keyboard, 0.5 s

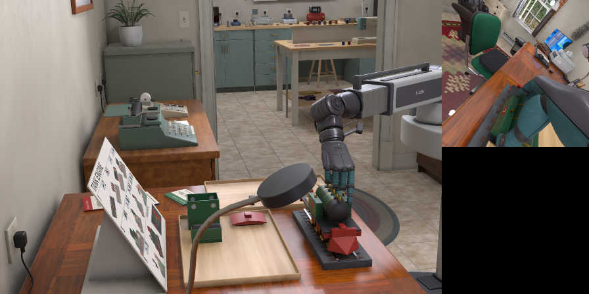R 300 529 1435, 0 100 -1, 9 -1 -100, 56, tips 16 -4 122, 16 99 120, 6 36 87, -9 33 82, -18 32 70. Base. Camera 659, -1 26 96, 100 3 0

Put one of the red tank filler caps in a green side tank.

> r46 x1 ring 1 -2 -4 little 0 0 1
